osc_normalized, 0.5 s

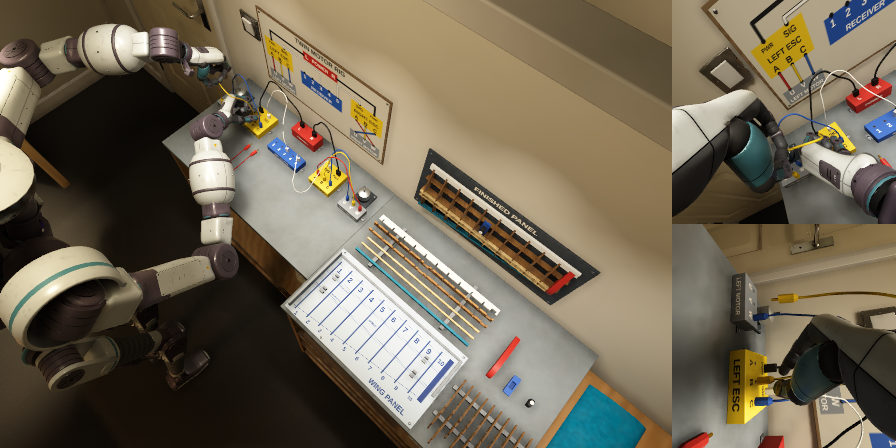R 851 183 68, 70 -29 -66, 55 81 23, 1, tips 22 43 154, 24 74 155, 9 55 93. L 789 254 227, 0 0 -100, -100 0 0, 0, tips 24 -50 135, 28 -65 136, 9 -56 79. Base. Camera 286 -821 1421, 30 31 -90, 70 -71 -1

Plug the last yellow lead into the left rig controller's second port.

[-0.008, -0.013, 0.001, 0.000, 0.000, 0.000, 1.00, 0.002, 0.045, -0.004, 0.009, -0.058, -0.012, 0.000, 0.000, 0.000, 0.000, 0.000, 0.000, 0.000, 0.000, 0.000, 1.00, 0.000, 0.000, 0.000, 0.000, 0.000, 0.000, 0.000, 0.000, 0.000, 0.000, 0.000, 0.000]
